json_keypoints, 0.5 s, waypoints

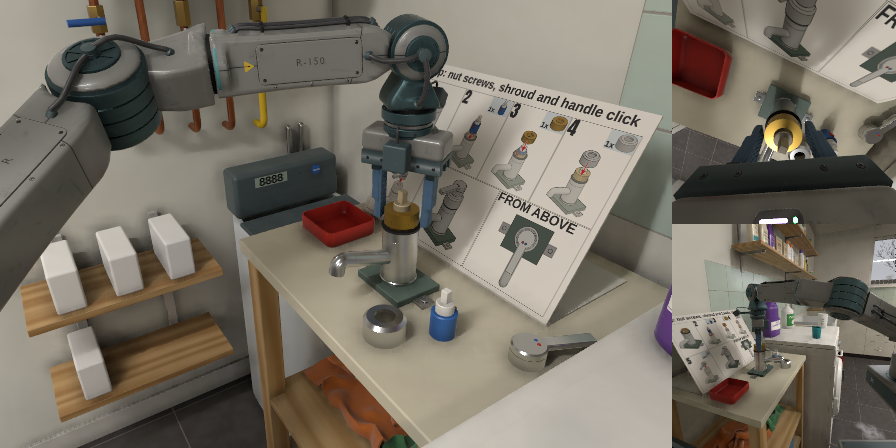R 670 -83 902, 1 1 -100, 16 -99 -1, 59. Base. Camera 97 -405 1235, 70 54 -47, 61 -80 -1
{"arm": {"points": [669.1, -83.9, 1021.6, 664.2, -44.1, 901.9, 676.7, -121.7, 901.4]}, "base": [0.0, 0.0, 0.000]}

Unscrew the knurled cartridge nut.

{"arm": {"points": [669.1, -83.3, 1021.4, 666.0, -53.9, 901.5, 675.4, -111.1, 901.3]}, "base": [0.0, 0.0, 0.001]}
